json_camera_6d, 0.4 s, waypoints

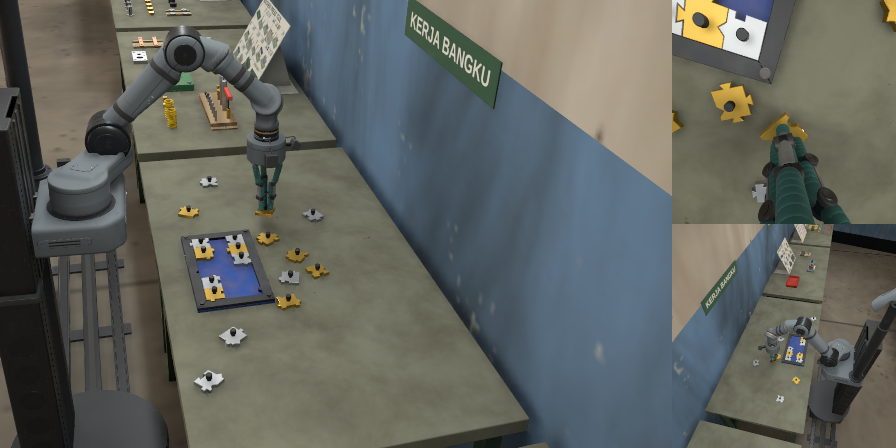R -189 -53 2021, -6 85 52, -97 -17 16, 12. Base. Camera 1074, 6 -85 -52
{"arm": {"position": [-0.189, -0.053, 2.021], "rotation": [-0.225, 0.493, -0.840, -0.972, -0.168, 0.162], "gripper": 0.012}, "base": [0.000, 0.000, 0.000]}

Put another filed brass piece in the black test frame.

{"arm": {"position": [-0.199, -0.024, 1.960], "rotation": [0.371, 0.507, -0.778, -0.926, 0.139, -0.352], "gripper": 0.000}, "base": [0.000, 0.000, 0.000]}
